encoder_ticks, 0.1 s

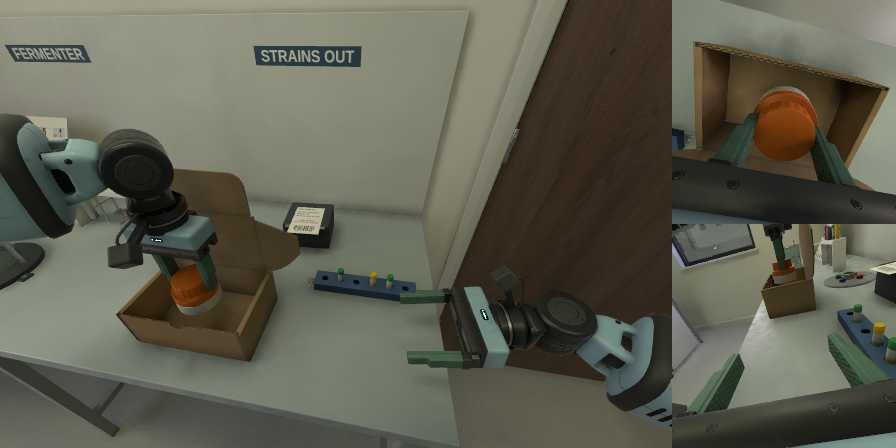R joints 75 61 -62 113 145 -37 97, 458 -121 898, 10 98 -18, 100 -10 0, 94. L joints 141 47 -106 103 103 -86 44, 514 245 943, 0 0 -100, 18 98 0, 57. Torso joints 358. Base. Head 0 36. Camera 218 0 1275, 81 0 -59, 0 -100 0
2904,2746,1340,3336,3693,1626,3148,94,3649,2580,839,3222,3217,1072,2547,57,358,0,0,2048,2050,2458

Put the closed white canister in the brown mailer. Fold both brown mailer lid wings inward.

2904,2746,1340,3337,3694,1626,3148,94,3611,2583,829,3231,3182,1105,2554,44,358,0,0,2048,2050,2458
